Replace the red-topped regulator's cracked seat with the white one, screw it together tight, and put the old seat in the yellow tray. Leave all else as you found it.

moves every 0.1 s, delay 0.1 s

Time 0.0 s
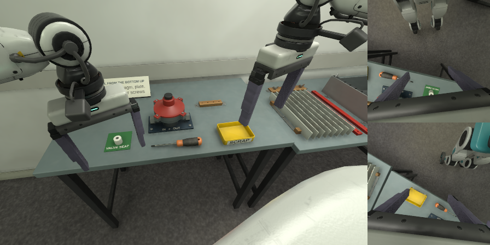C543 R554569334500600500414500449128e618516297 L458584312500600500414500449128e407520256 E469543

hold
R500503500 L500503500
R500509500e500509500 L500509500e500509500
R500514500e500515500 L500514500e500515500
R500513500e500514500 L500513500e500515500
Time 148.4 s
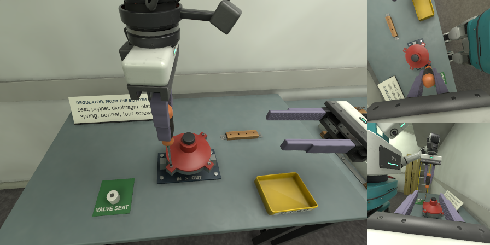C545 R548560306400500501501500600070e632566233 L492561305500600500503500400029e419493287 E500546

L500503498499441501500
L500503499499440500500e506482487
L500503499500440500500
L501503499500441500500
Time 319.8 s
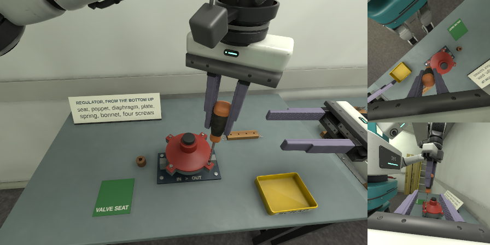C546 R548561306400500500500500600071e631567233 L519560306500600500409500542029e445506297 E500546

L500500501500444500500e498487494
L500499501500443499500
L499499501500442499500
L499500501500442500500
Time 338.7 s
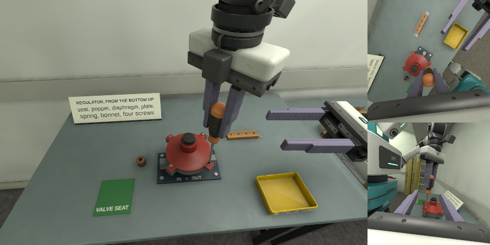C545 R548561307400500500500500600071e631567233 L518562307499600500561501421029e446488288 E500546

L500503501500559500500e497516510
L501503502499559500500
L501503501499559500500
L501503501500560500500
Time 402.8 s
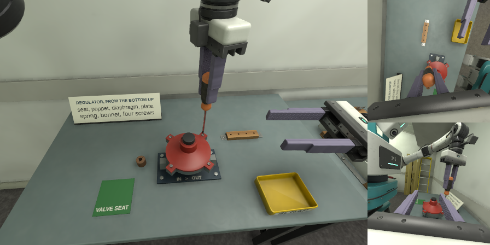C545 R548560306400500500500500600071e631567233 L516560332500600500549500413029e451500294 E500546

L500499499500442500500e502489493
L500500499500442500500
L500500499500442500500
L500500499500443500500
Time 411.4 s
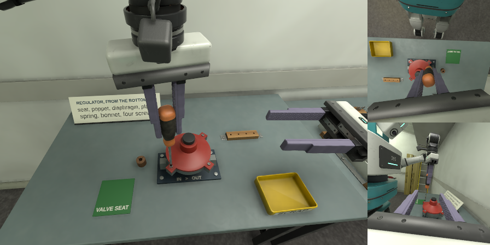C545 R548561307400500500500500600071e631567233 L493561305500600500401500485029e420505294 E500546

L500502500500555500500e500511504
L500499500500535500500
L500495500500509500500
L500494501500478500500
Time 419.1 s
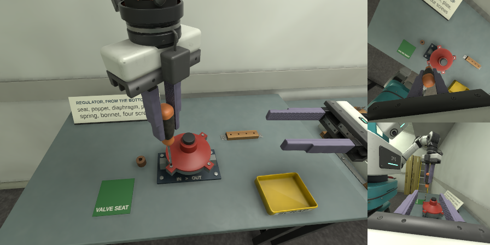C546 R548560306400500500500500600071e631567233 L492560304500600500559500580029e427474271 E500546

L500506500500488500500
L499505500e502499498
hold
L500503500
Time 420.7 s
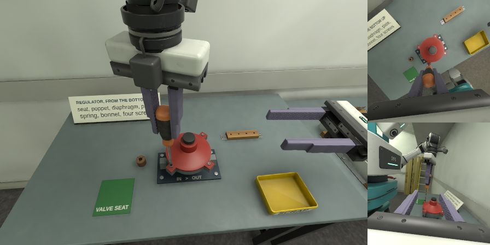C545 R548560307400500500500500600071e632567233 L492561305500600500590501457029e421486283 E500546

L500503501500560500500
L500503501500560500500
L500503501499559499500e496517510
L500503501499559499500
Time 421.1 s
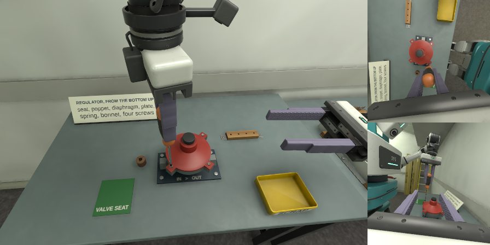C545 R548560307400500500500500600071e631567233 L492561305499600501524501403029e420493288 E500546

L501503501500559500500
L501503500500559500500
L501503501500559500500e499515508
L500503500499559500500
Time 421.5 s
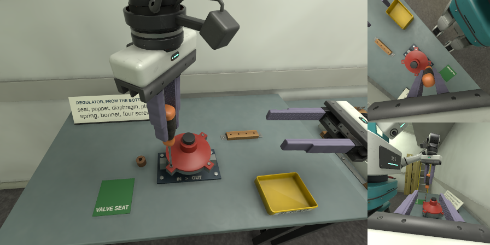C545 R548560307400500500500500600071e631567233 L493562305500600501440500420029e419500292 E500546

L500503500500559500500
L500503500500559500500
L500503500499559500500e500515506
L500502500499555500500
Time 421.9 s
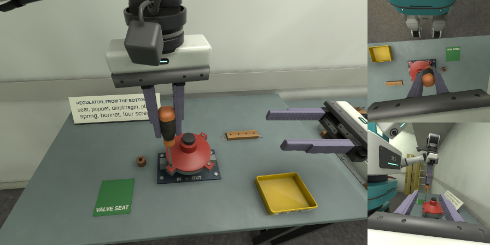C545 R548561307400500500500500600071e631567233 L493562305500600501400500495029e420507295 E500546

L500499500500535500500
L500495500500509500500
L500494501500478499500
L499497501500454500500e497487494
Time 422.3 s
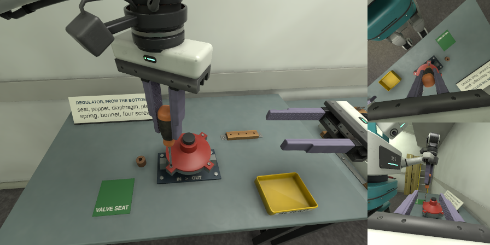C546 R548560306400500500500500600071e631567233 L493561305500600500410500544029e420509296 E500546

L499500501500445500500
L500499501500443500500
L499499501500442500500e498485492
L499500500500442500500
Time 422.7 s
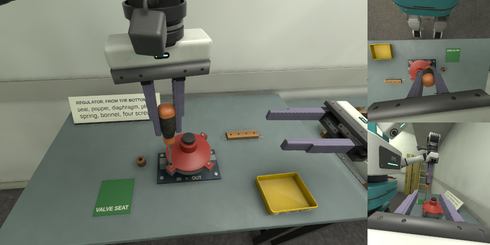C545 R548560306400500500500500600071e631567233 L493560305500600500405500469029e420504293 E500546

L499500500500442499500
L499500500500442499500
L499499500500442500500e501482490
L499500499500442501500
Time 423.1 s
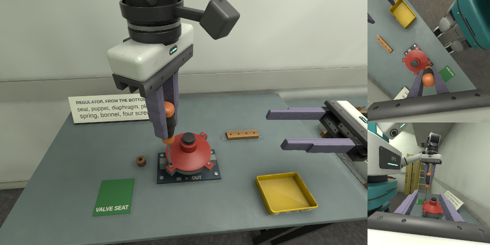C545 R548560306400500500500500600071e631567233 L492560305500600500464500407029e419498290 E500546

L500500499500442500500
L500500500500443500500
L499499500500442500500e504482488
L500499499500442500500
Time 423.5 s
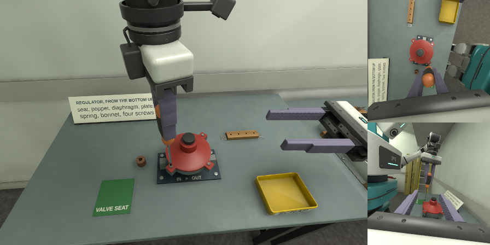C546 R548560306400500500500500600071e631567233 L492560305500600500549500413029e420491286 E500546

L500499498501442500500
L500500499500442500500e507482485
L500500499500442500500
L501499499500442500500
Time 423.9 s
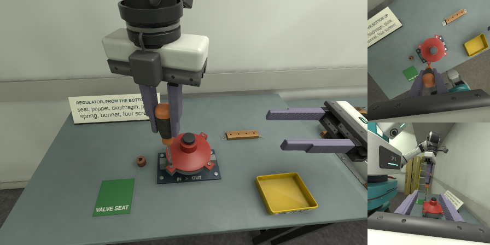C545 R548560306400500500500500600071e631567233 L492560305500600500599500483029e422482280 E500546

L501500499500443500500
L501500500500443500500e514482483
L500500500500442501500
L501501500500446500500
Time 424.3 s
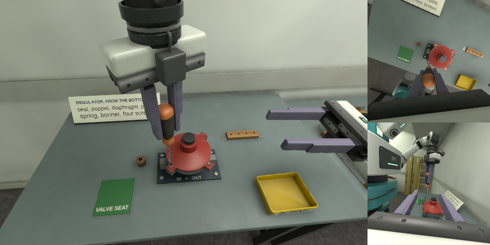C546 R548560306400500500500500600071e632567233 L492560304500600500576500565029e427475273 E500546

L501504500500467500500
L500506500500489500500
L500505500
L500503500500500500500
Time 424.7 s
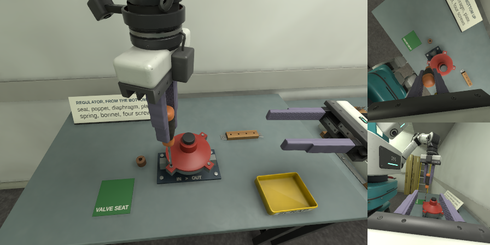C545 R548560307400500500500500600071e631567233 L493562304500600500533500594029e431471268 E500546

hold
hold
L499503500500525500500
L499503500500550500500
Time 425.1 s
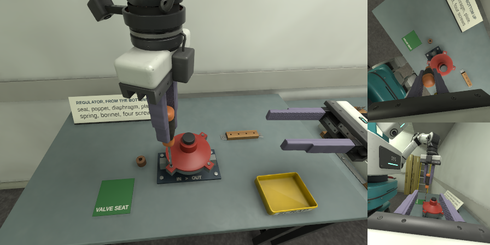C545 R548560307400500500500500600071e631567233 L493562304500600500537500593029e431471268 E500546

L499503501499558500500
L499503501499559500500e486518518
L498503501500559499500
L498503501500559499500
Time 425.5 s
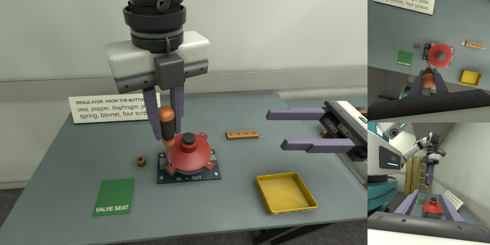C545 R548560307400500500500500600071e631567233 L492562304499600500595501532029e426477276 E500546

L499503501500560500500
L500503501500560500500e493518514
L500503501500559500500
L500503502499559500500
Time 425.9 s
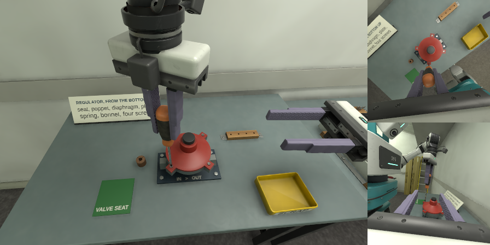C545 R548560307400500500500500600071e631567233 L492562305499600501585501447029e421485282 E500546

L500503502499559500500e494519513
L500503501500559499500
L500503501500559499500
L500503501500559500500e497517510
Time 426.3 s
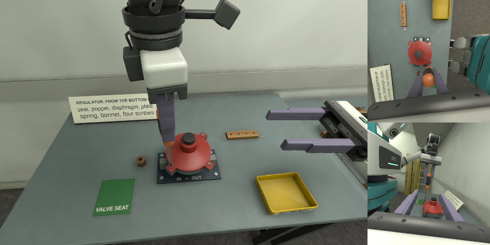C545 R548560307400500500500500600071e631567233 L492562305500600501513501401029e420493287 E500546

L501503501499559500500
L501503501500559500500
L500503500500559500500e499516508
L500503500500560499500
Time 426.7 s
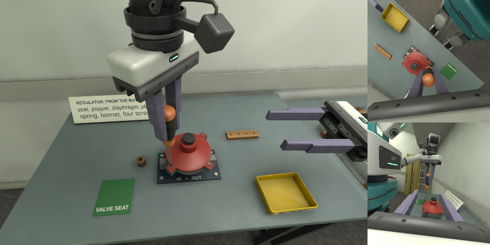C545 R548561307400500500500500600071e631567233 L493562305500600501432500427029e419500292 E500546

L500503500499560500500
L501503500499559500500e501513506
L500503500500559500500
L500502499500555500500
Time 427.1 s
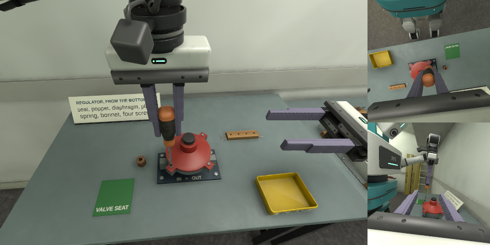C545 R548560307400500500500500600071e631567233 L493562305500600500400500506029e419505294 E500546

L500499500500534500500
L500495501499509500500
L500494501500478500500
L499497501500454500500
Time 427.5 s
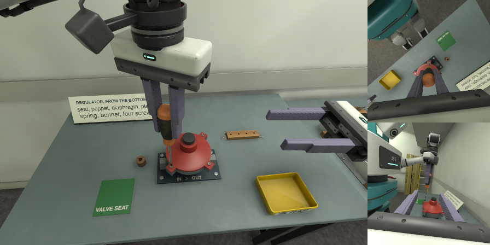C546 R548560306400500500500500600071e631567233 L493560305500600500408500540029e420509296 E500546

L499500501500445500500e497485493
L499500501500443500500
L500499500501442500500
L500499500500442500500
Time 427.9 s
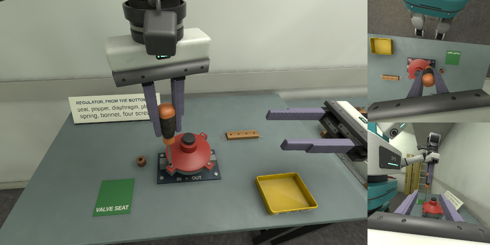C545 R548560307400500500500500600071e631567233 L493560305500600500409500458029e419503293 E500546

L499500500500442499500e498485491
L499500500500442499500
L499499500500442500500
L499499500500442500500e502483490
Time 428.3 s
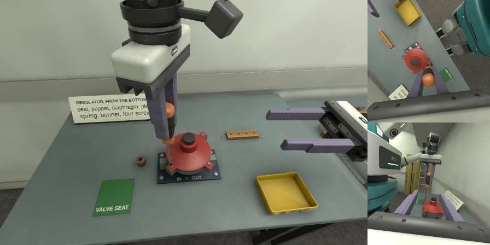C545 R548560307400500500500500600071e631567233 L492560305500600500475500403029e419497290 E500546

L499500500500442500500
L500500499500442500500
L500500499500442500500e504482488
L500499499500442500500
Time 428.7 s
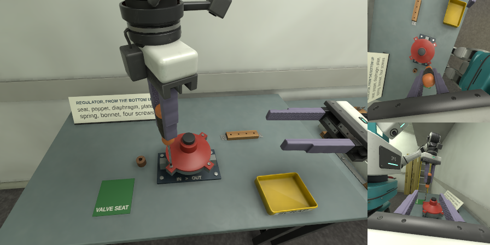C545 R548560306400500500500500600071e631567233 L492560305500600500559500419029e420490285 E500546

L500499499500442500500
L500500499500443501500
L500500499500443501500e510481484
L501499499500442500500
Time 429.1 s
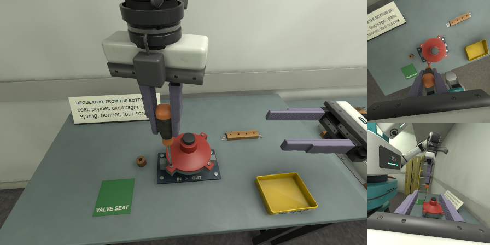C546 R548561306400500500500500600071e631567233 L492561304500600500600500493029e422483280 E500546

L501499499500442500500
L500500500500442500500
L501501500500442500500e515482481
L501501500500446500500e514486484
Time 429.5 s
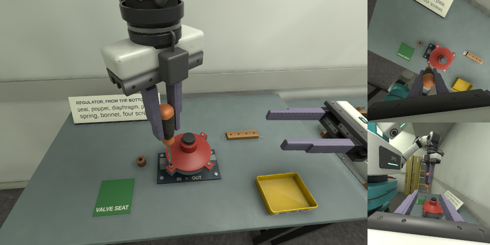C546 R548560306400500500500500600071e631567233 L492560304500600499568500573029e427475273 E500546

L500504500500467501500e506496496
L499507500500489501500e499504505
L500505500
hold
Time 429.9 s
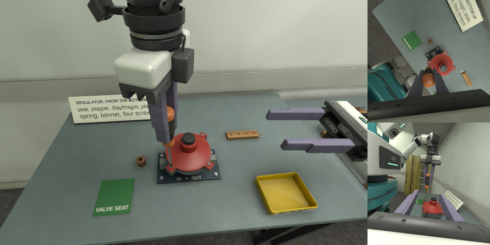C545 R548560307400500500500500600071e631567233 L493562304500600500533500594029e430472270 E500546

hold
L499503500500525500500
L499503500500550500500
L498503501500558499500
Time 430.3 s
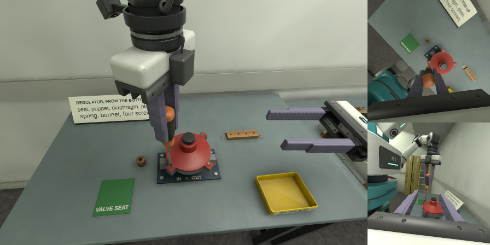C545 R548560307400500500500500600071e631567233 L493562304499600500555500583029e429473271 E500546

L498503501499559499500
L499503501500559500500
L499503501500559500500e491517515
L499503501500560500500
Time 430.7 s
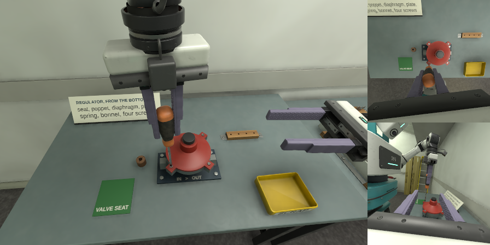C545 R548560307400500500500500600071e631567233 L492562305500600500600500500029e422483280 E500546

L499503501500560500500
L500503502499559500500
L500503502499559500500e495518512
L500503501500559500500
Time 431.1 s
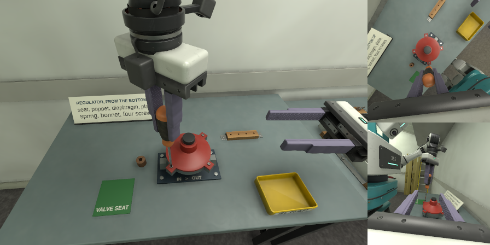C545 R548561307400500500500500600071e631567233 L492562305499600500563500422029e420491286 E500546

L500503501500559499500
L500503501500559500500
L500503501499559500500e498516509
L501503501500560500500
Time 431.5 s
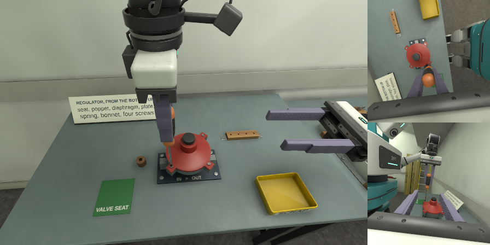C545 R548561307400500500500500600071e631567233 L493562305500600501491501400029e419496290 E500546

L501503500500560500500
L500503500500559500500
L500503500499559500500e499516507
L500503500499559500500
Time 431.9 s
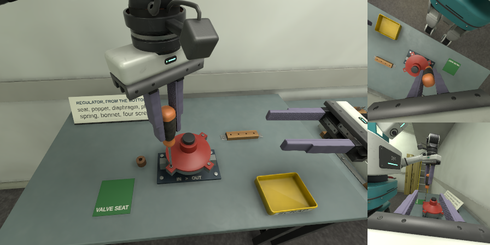C545 R548561307400500500500500600071e631567233 L493562305500600500412500453029e419504294 E500546

L501503500500559500500
L500503500500559500500e501512505
L500502500500555500500
L500499500500535500500
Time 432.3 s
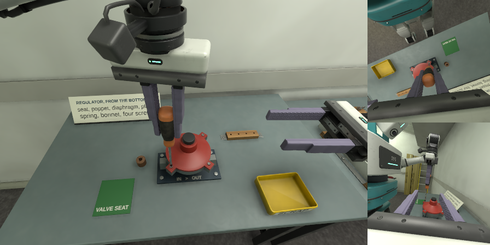C545 R548560307400500500500500600071e631567233 L493562305500600500404500527029e420508296 E500546

L500495500500509500500
L500494501500478500500
L499497501500454500500
L499500501500445500500e497486494
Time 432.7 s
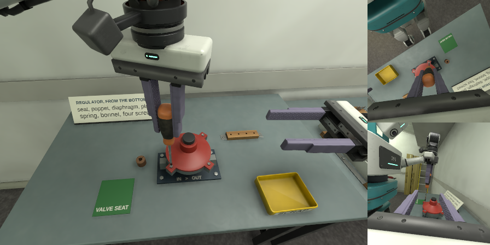C545 R548560307400500500500500600071e631567233 L493560305500600500401500511029e420507295 E500546

L500500501500443499500
L500499500500442499500
L499499501500442500500e499486492
L499500501500442500500
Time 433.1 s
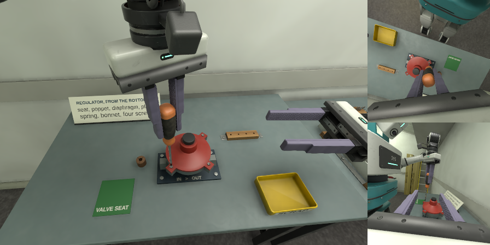C545 R548561306400500500500500600071e631567233 L493561305500600500420500439029e419503293 E500546

L499500500500442500500
L499500499500442500500e500484491
L499500499500442500500
L499499500500442500500
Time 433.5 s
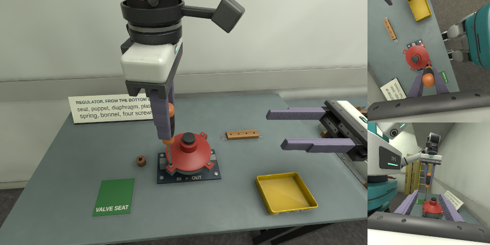C546 R548560306400500500500500600071e632567233 L492560305500600500497500400029e419496289 E500546

L499499500500442500500e502483489
L500500499500442500500
L500500499500443500500
L500499499500443500500
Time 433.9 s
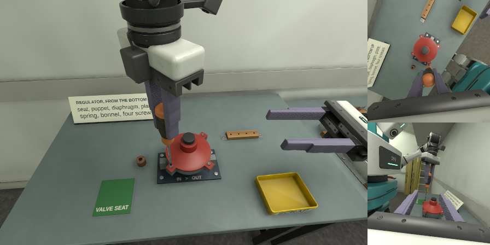C545 R548560307400500500500500600071e631567233 L492560305500600500575500434029e420489285 E500546

L500499499501442500500e506480485
L500500499500442500500
L500500499500442500500
L500500500500442500500e511481484
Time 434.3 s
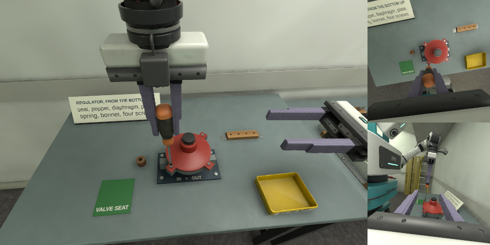C545 R548560307400500500500500600071e631567233 L492561305500600500599500516029e422482279 E500546

L501500499500442501500
L501500499500442501500
L501501500500447500500
L501504500500467499500
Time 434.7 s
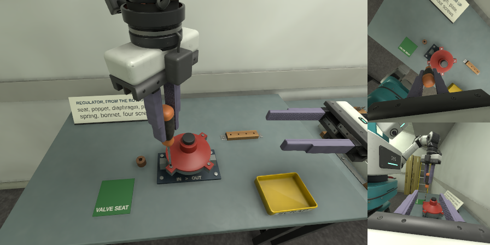C545 R548561307400500500500500600071e631567233 L492561304500600500551500586029e428474272 E500546

L500506500500488500500
L500504500
L500503500
hold
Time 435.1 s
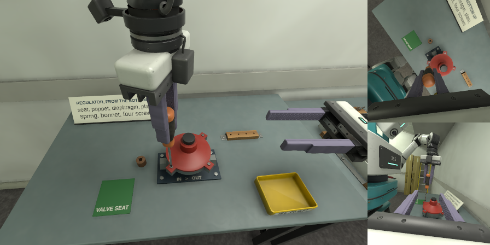C545 R548561307400500500500500600071e631567233 L493562304500600500533500594029e430472270 E500546

hold
L499504500500523500500
L499504500500545500500
L499505500500552500500
L498505501499552500500e488516515
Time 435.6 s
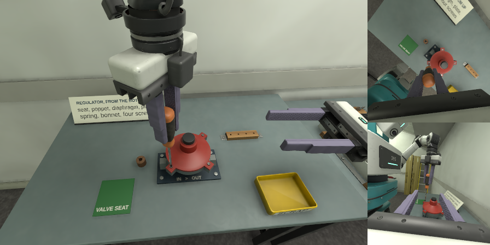C545 R548561307400500500500500600071e631567233 L493562304499600500561500579029e427475273 E500546

L498505501499553500500e489517514
L499505501500553500500e489518514
L499504501500553500500e490518515
L499504502499553500500e491518514
